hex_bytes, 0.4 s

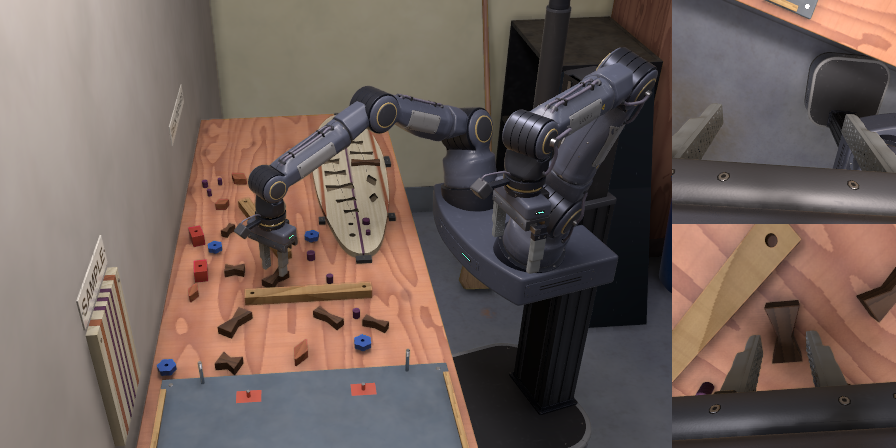R -164 1035 1415, 0 100 0, -80 0 59, 40. L 304 771 1101, 0 100 0, -33 0 95, 110. Base. Camera 1080, -1 54 84, 100 2 0

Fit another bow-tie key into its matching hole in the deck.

7FB7FC8E3800800800A35800800800800800800000800800800
